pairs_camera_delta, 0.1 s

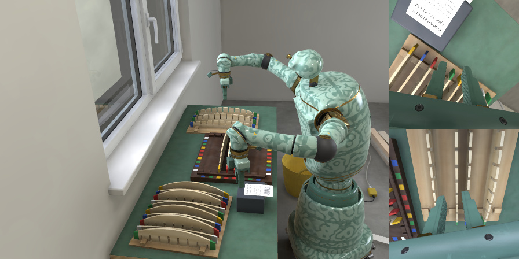R 175 -190 2156, 6 89 44, -1 -45 90, 25. L 174 202 1428, 7 89 44, 20 42 -89, 25. Base. Camera 1001, -6 -89 -45

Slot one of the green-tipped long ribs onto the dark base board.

R: position x=-5 y=-9 z=+17 rotation rx=+0.7 ry=+8.2 rz=+4.4 | L: position x=+0 y=+0 z=+0
